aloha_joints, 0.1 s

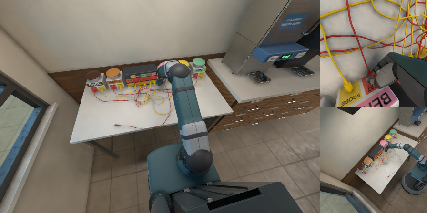R joints 0 56 73 22 -118, 773 -36 34, 63 -53 -56, -4 70 -71, 0, tips 18 36 123, 16 59 126, 6 45 63. Torso joints 612. Base. Head -12 55. Camera 8 158 733, 56 -12 -82, -21 -98 0
[0.000, 0.978, 1.282, 0.382, -2.067, 0.00, 0.018, 0.036, 0.123, 0.016, 0.059, 0.126, 0.006, 0.045, 0.063, 0.612, 0.000, 0.000, 0.000, -0.211, 0.959]

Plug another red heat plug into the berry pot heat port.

[0.002, 0.978, 1.283, 0.370, -2.070, 0.01, 0.018, 0.035, 0.123, 0.016, 0.058, 0.126, 0.006, 0.045, 0.063, 0.612, 0.000, 0.000, 0.000, -0.208, 0.957]
